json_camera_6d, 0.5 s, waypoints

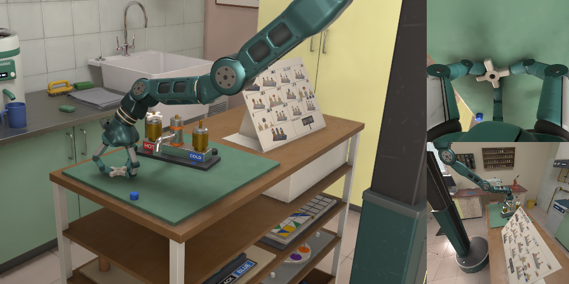R -256 87 1319, -4 93 36, 98 -3 19, 51, tips 0 -33 138, 29 17 139, -30 17 138. Base. Camera 568, 4 -94 -35
{"arm": {"position": [-0.256, 0.087, 1.319], "rotation": [-0.192, -0.356, 0.914, 0.981, -0.034, 0.193], "gripper": 0.051, "thumb": [0.000, -0.033, 0.138], "index": [0.029, 0.017, 0.139], "middle": [-0.030, 0.017, 0.138]}, "base": [0.000, 0.000, 0.000]}

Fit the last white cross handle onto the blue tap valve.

{"arm": {"position": [-0.255, 0.088, 1.320], "rotation": [-0.193, -0.356, 0.914, 0.981, -0.034, 0.193], "gripper": 0.042, "thumb": [0.000, -0.031, 0.137], "index": [0.025, 0.015, 0.137], "middle": [-0.025, 0.014, 0.136]}, "base": [0.000, 0.000, 0.000]}
